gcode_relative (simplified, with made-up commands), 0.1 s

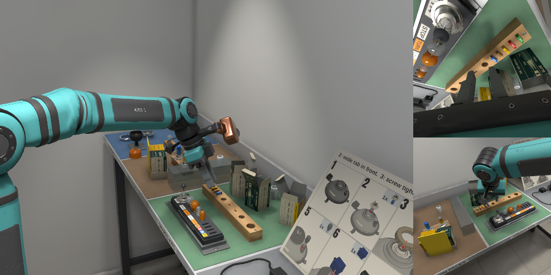R 572 318 90, 39 -18 -91, 42 91 0, 25. Camera 287 -698 636, 24 90 -36, 97 -25 2

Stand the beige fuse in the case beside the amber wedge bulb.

G91 G1 X2.5 Y3.4 Z-1.0 A0.1 B0.0 C-3.9 S25.5
